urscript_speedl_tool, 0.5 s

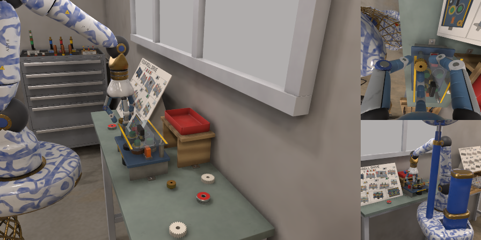R -198 371 930, 1 100 1, 100 -1 -6, 40, tips 0 -27 146, 24 14 146, -24 14 147. Base. Camera 502, 1 37 93, 100 -2 0

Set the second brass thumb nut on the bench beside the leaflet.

speedl(in_tool([0.000, 0.000, -0.001, -0.01, 0.00, 2.24]), a=5)
rq_move(188)
set_thumb([0.000, 0.005, 0.001])
set_index([-0.004, -0.002, 0.000])
set_middle([0.005, -0.002, 0.000])
set_base([0.000, 0.000, 0.000])
